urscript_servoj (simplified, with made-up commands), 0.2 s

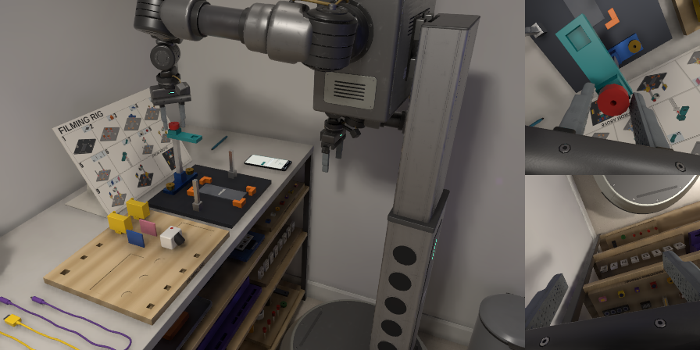R joints -27 6 -12 131 -1 -104 14, 226 -222 26, 0 0 -100, 0 100 0, 110. L joints 97 13 -113 75 -71 12 115, 602 149 228, 0 0 -100, 61 79 0, 42. Torso joints 876. Base. Camera -258 1043 703, 46 -75 -48, -86 -51 -2
right: servoj([-0.4709, 0.1013, -0.2039, 2.2893, -0.0147, -1.8085, 0.2416])
right: rq_move(0)
left: servoj([1.6996, 0.2226, -1.9696, 1.3045, -1.2410, 0.2141, 2.0023])
left: rq_move(159)
set_torso([0.876])
set_base([0.000, 0.000, 0.0000])

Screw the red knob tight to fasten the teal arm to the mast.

left: servoj([1.6951, 0.2226, -1.9560, 1.2998, -1.2552, 0.2072, 2.5025])
set_base([0.000, 0.000, 0.0002])
